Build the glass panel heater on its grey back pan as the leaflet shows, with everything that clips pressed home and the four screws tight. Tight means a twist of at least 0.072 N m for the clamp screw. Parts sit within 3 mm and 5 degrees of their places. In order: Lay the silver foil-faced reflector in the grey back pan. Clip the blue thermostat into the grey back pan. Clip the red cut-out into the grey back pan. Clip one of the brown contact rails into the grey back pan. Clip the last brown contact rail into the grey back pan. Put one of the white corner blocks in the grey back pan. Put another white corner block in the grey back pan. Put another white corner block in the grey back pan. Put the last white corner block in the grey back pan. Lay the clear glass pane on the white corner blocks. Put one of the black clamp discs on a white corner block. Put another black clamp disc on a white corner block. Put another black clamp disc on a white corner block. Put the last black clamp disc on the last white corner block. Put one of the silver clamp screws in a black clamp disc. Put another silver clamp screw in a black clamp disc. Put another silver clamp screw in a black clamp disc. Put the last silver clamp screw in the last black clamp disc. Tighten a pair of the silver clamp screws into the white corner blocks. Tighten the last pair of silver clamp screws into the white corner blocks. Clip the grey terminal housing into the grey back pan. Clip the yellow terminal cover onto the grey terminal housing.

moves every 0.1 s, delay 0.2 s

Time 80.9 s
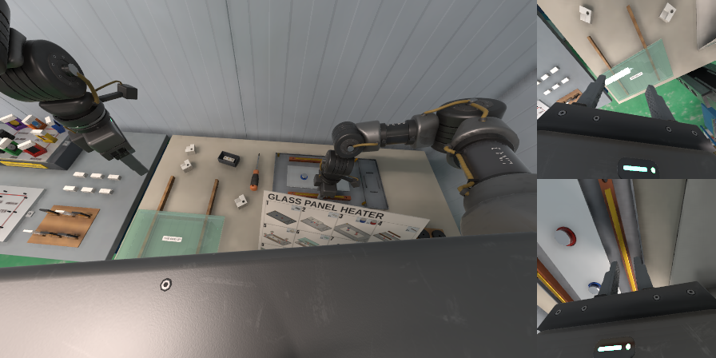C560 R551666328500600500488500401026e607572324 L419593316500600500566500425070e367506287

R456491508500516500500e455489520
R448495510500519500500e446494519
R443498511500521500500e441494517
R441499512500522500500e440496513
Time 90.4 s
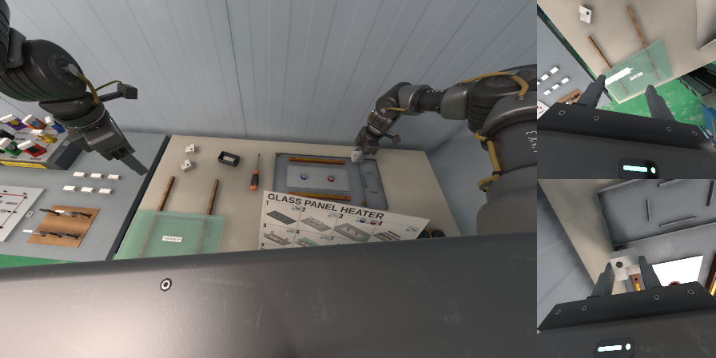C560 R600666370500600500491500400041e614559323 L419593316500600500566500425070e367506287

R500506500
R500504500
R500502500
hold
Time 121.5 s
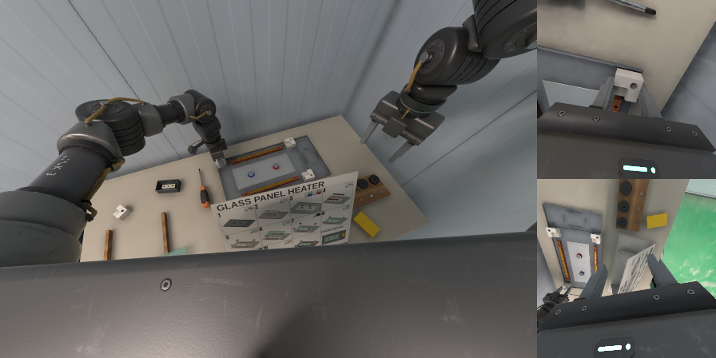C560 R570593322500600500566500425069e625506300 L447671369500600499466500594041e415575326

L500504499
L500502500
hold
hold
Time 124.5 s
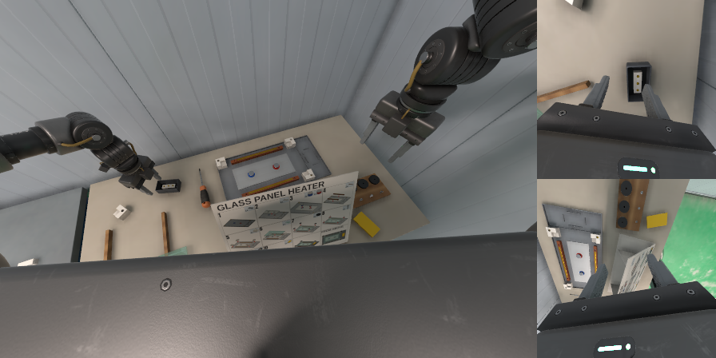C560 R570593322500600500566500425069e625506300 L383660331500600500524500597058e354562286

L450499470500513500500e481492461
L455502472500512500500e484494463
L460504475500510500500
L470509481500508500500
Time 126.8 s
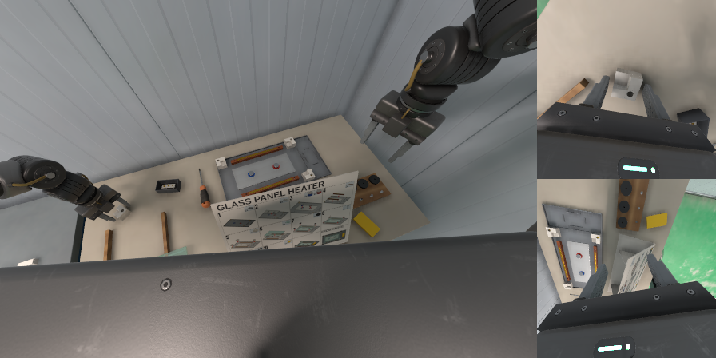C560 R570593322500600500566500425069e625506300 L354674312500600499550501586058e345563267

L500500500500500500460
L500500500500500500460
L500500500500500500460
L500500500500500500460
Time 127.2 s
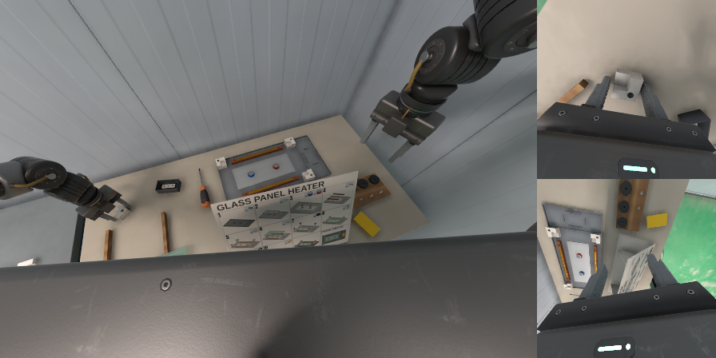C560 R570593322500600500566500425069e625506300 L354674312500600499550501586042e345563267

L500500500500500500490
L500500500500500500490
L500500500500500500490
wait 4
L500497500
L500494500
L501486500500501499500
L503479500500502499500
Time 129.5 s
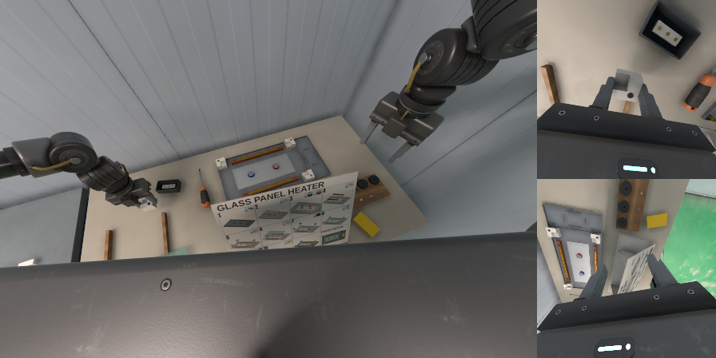C560 R570593322500600500566500425069e625506300 L394660316499600500598501521041e354561286

L561499507500536500500
L561500507500536500500
L561500506499536500500
L560499506500535500500e551503542
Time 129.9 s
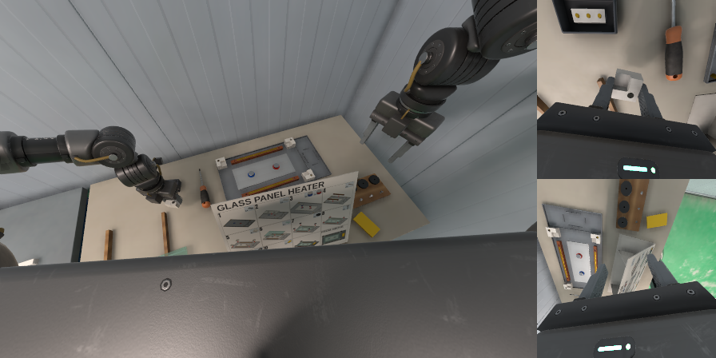C560 R570593322500600500566500425069e625506300 L417660318500600501597501474041e368563303

L561499507500536499500e554501539
L558499507500535499500
L556500506500533500500
L551500505500530500500
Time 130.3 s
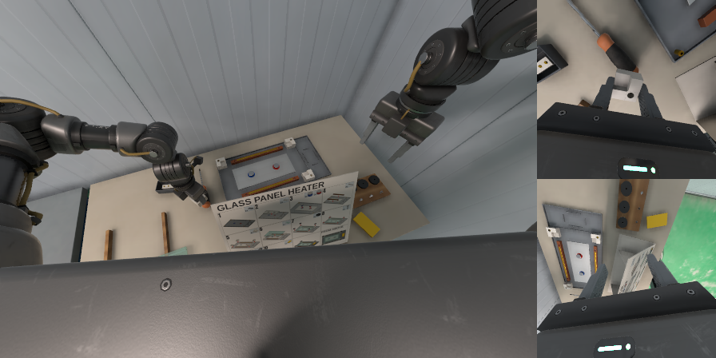C560 R570593322500600500566500425069e625506300 L440660320500600500574500432041e388564318

L542503504500525500500
L534507503500520499500
L522511502500513499500
L513512501500508500500
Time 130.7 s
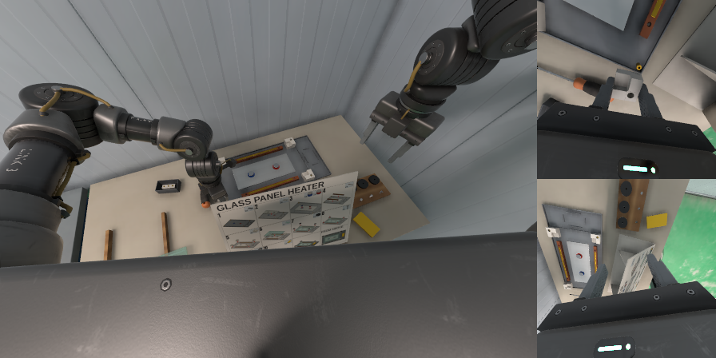C560 R569593322500600500566500425069e624506300 L458660322500600500543500410041e405566325

L505510501500504500500
L502506500
L500503500
hold
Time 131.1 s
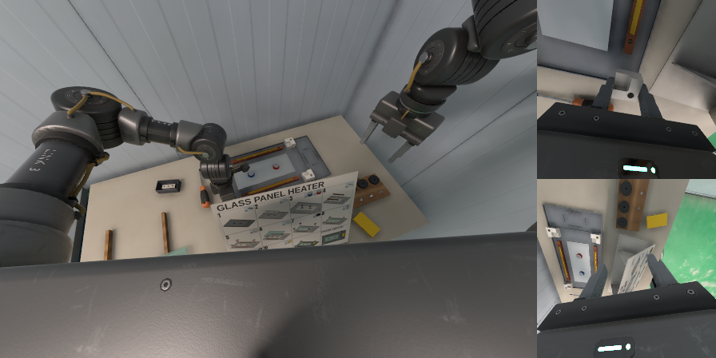C560 R570593322500600500566500425069e625506300 L463665322500600500533500406041e409569326

L500500500
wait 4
L500502500
L500506500
L500508500
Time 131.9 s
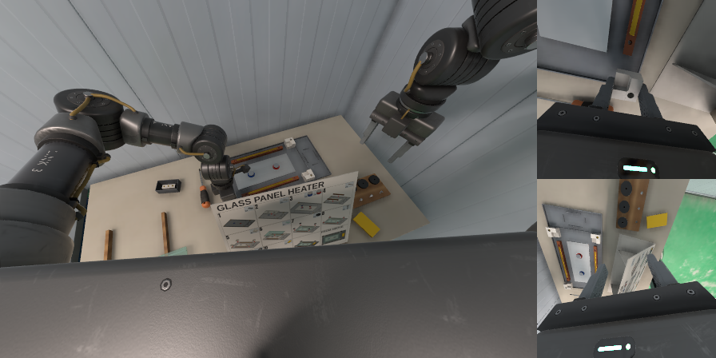C560 R570593322500600500566500425069e625506300 L463665322500600500534500406041e409569326

L500507500
L500505500
L500504500
hold
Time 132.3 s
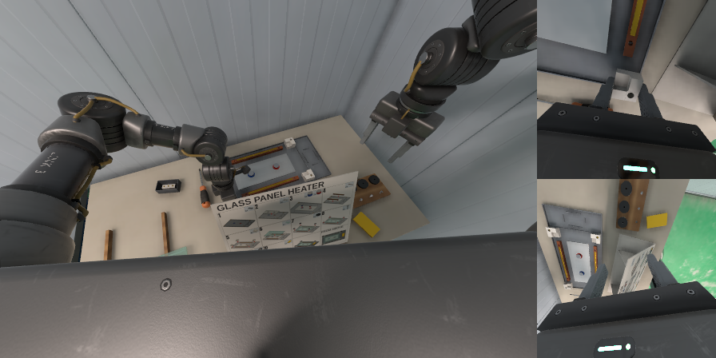C560 R570593322500600500566500425069e625506300 L464668322500600500534500406041e409571325

hold
hold
hold
L500500500
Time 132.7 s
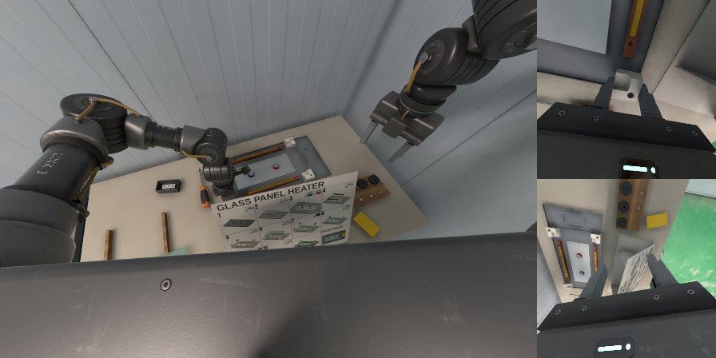C560 R570593322500600500566500425069e625506300 L464668323500600500534500406041e410572325

L500499499
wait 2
L499499500
L499500500
L500501500
L500502500
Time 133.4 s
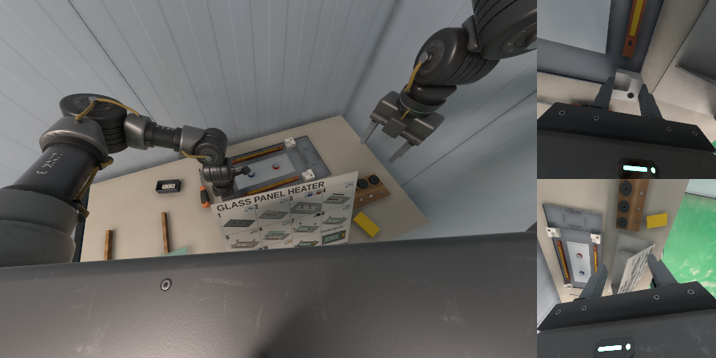C560 R570593322500600500566500425069e625506300 L463668322500600500534500406041e409571325

hold
hold
hold
L500503500
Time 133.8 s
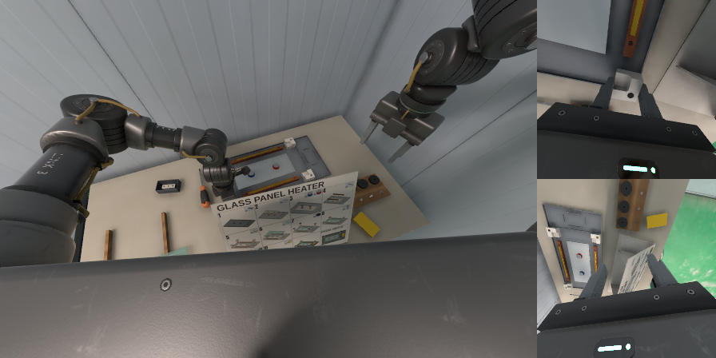C560 R570593322500600500566500425069e625506300 L463669322500600500534500406041e409572325

L500506500
L500509500
L500508500
L500507500
L500504500
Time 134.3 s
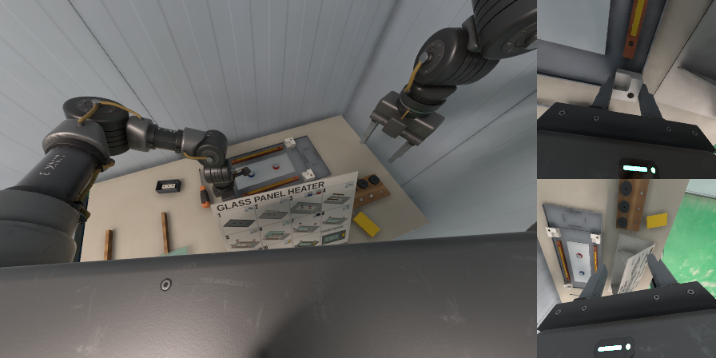C560 R570593322500600500566500425069e625506300 L463671323500600500534500406041e410574325

L500502500
hold
hold
hold
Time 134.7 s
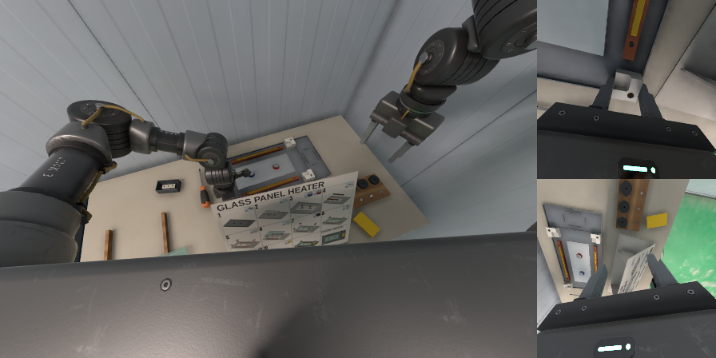C560 R570593322500600500566500425069e625506300 L463673323500600500534500406041e410575325

L500500500500500500510
hold
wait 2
L500497500
L500493499
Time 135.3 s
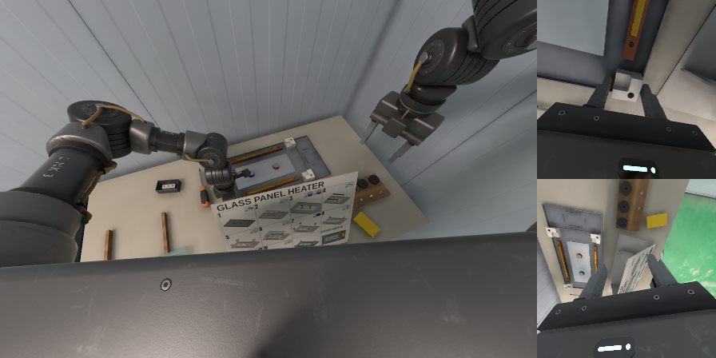C560 R570593322500600500566500425069e625506300 L463673323500600500534500406051e410575325

L499485500
L498477500500499500500
L492473499501494499540e489479501
L483478498501488497540e475483495
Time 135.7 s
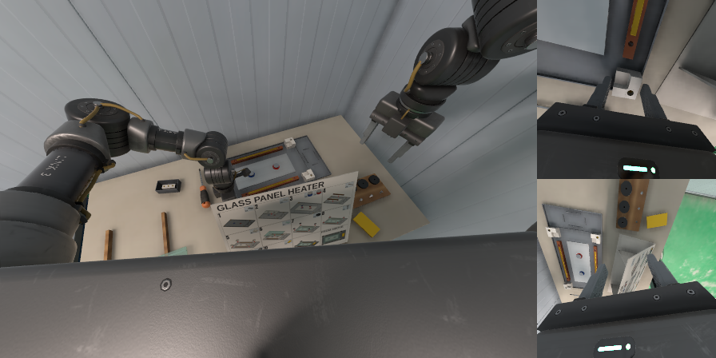C560 R570593322500600500566500425069e625506300 L463669323500600500534500406051e409571325

L470486498500481495540
L459494497499474493540
L450498497499468492536
L446501496498465491500
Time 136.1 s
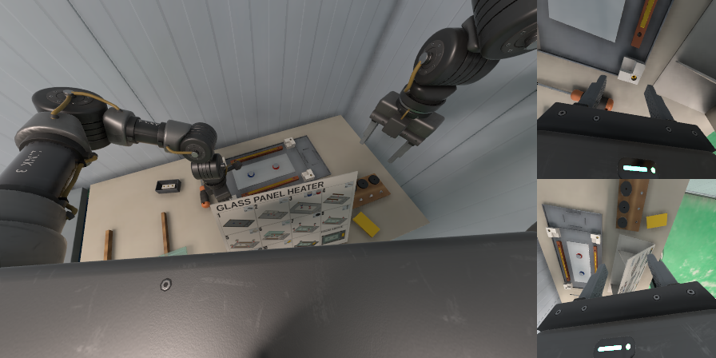C560 R569593322499600500566501425069e624506300 L455662322504600501550499413081e394567321

L446500496498464491500
L445500496497464490500
L447500495496465490500e446495444
L445499496494464490500
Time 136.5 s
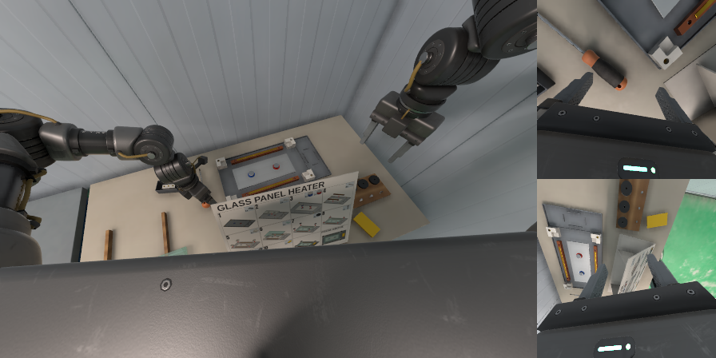C560 R570593322500600500566500425069e625506300 L436662321515599503583489445110e369568303

L448499496493466490500
L453499497494470491500
L460500498494475492500
L467500498495479493500
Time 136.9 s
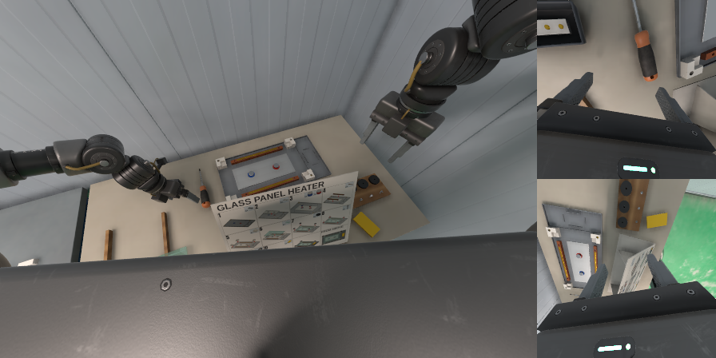C560 R570593322500600500566500425069e625506300 L416661320526596505596474488110e352565282

L476500499496484495500
L484500499497490497500
L492499500498495499500
L497500500
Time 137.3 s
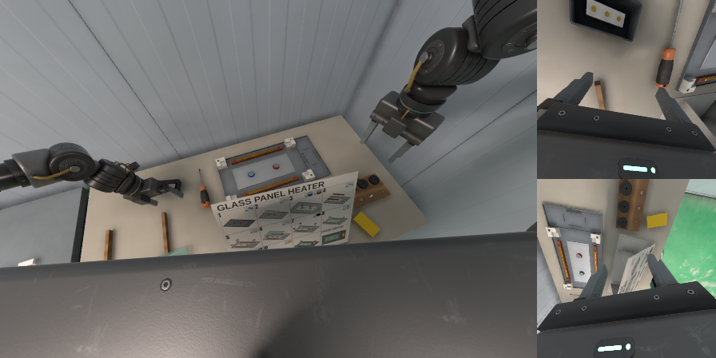C560 R570593322500600500566500425069e625506300 L404661320533594507593467515110e347564273

L499500500500499500500
hold
hold
B500500499
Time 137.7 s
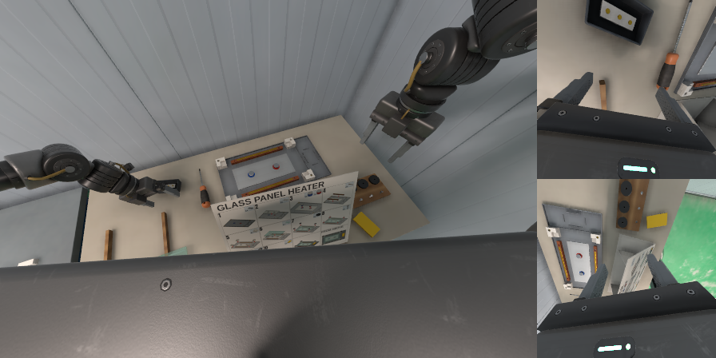C560 R570593322500600500566500425069e625506300 L402661319533594506592466519110e347564272

B500500491
B500500476
L502499501 B500500457
R503500499 L503499501 B500500443
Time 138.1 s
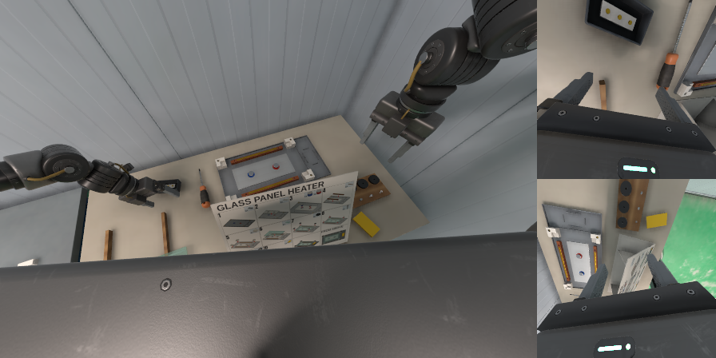C560 R570593322500600500566500425069e626506299 L402661319534594507592466519110e348564274

B500500434
R503500499 B500500429
L501500500 B500500431
B500500437
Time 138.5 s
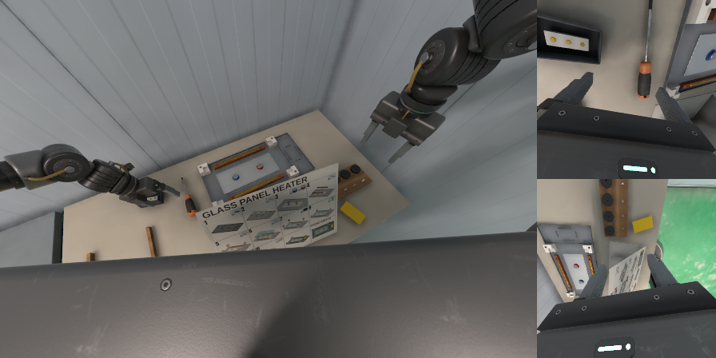C560 R570593322500600500566500425069e627506296 L402661320533594507592466519110e348564276

L499500500 B500500450
B500500464
L498500499 B500500481
R498500500 B496500494
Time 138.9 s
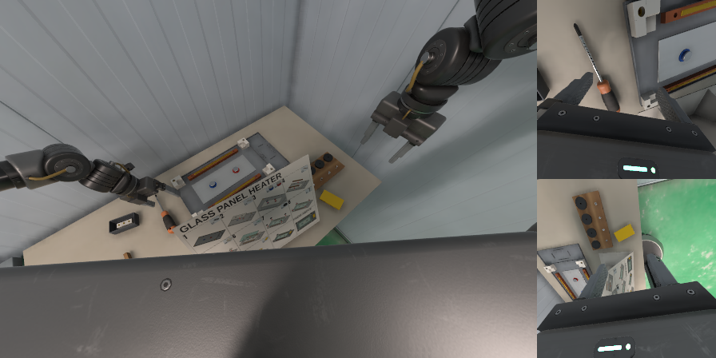C560 R570593322499600500566501425069e626506298 L402661320533594506592466519110e348564274

R497500501 L498500498 B487500501
B475500501
R500498496 B463500501
B453500500
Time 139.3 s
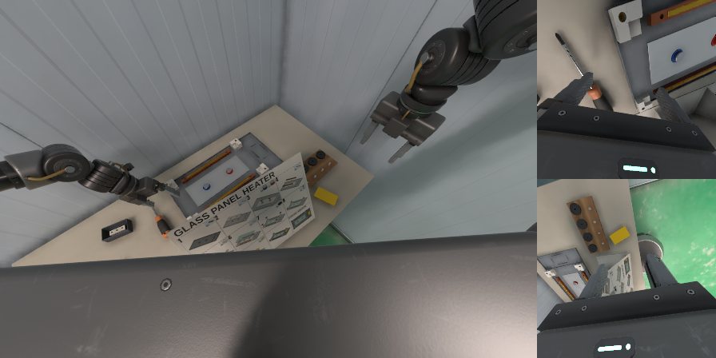C561 R570593322500600500566500425069e625506297 L402662319533594506592466519110e347564269

B445500500
B437500500
B434500501
B432500501
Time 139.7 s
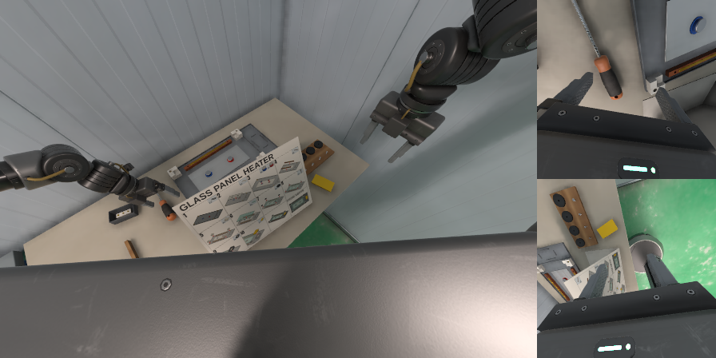C560 R570593322500600500566500425069e625506296 L402661319533594506592466519110e347564269

B431500500
B434500500
B439500500
B446500500
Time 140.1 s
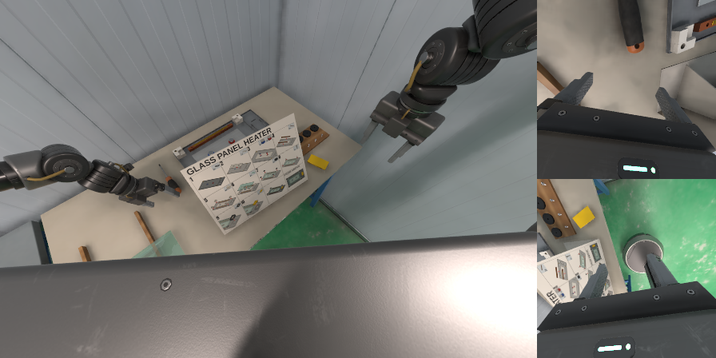C560 R570593322500600500566500425069e625506297 L402661319533594507592466519110e348564269

B454500500
B464500500
B475500500
B488500500
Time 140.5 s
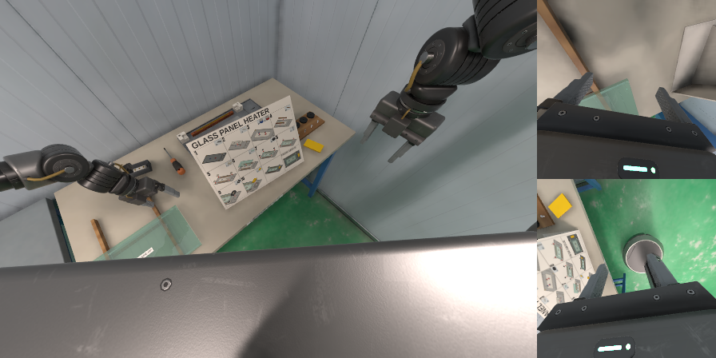C560 R570593322500600501566501425069e625506299 L402661320533594507592466519110e347564272

B497500505
B501500516
B500500532
R498500500 L498500499 B500500547
